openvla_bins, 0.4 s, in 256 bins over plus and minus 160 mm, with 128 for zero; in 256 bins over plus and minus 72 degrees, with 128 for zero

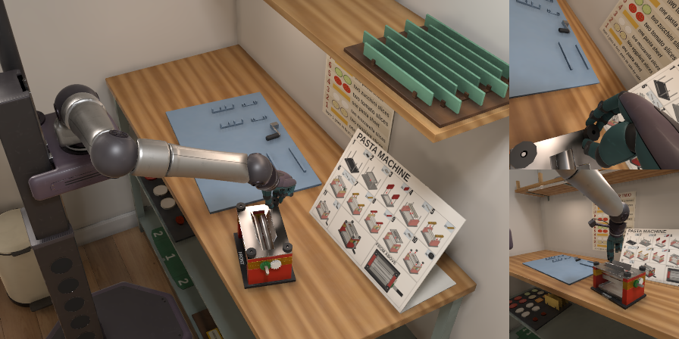R 54 88 1674, 1 76 65, 53 -56 64, 17, tips 16 32 124, 24 64 126, 6 64 125, -10 43 56, -22 42 50. Base. Camera 1290, -1 -76 -65

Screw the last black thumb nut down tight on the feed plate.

128 128 128 127 102 107 85 127 116 130 128 140 129 128 138 128 128 128 129 128 128 128 128 128 128
